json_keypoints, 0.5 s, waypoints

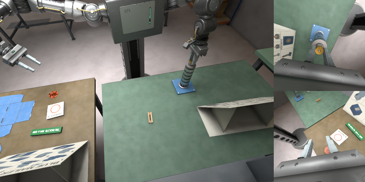R 264 -641 286, 35 61 -71, 87 -50 0, 44. L 474 213 238, 0 0 -100, -100 6 0, 26. Base. Camera 961 -241 790, -57 13 -81, 29 95 -5
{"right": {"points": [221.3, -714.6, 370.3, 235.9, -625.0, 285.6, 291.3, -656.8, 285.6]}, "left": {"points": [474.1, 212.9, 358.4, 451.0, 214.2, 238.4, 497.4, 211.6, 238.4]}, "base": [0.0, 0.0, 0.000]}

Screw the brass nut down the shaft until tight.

{"right": {"points": [221.7, -714.1, 371.2, 235.8, -625.0, 285.8, 291.3, -656.6, 285.8]}, "left": {"points": [473.4, 213.1, 358.9, 464.3, 217.0, 238.8, 482.6, 208.9, 238.9]}}
